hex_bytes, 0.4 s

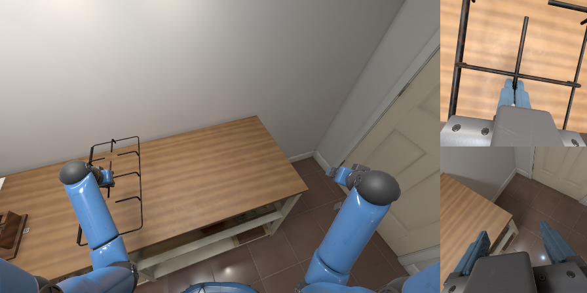R 407 552 331, 30 77 57, 88 0 -47, 86. L -439 689 383, -10 93 36, 96 0 28, 6. Base. Head 0 50. Camera 911, 0 77 64, 100 0 0

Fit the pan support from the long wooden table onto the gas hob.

8008008008008008001598828EF7A36DA806B03FF0800800800800800
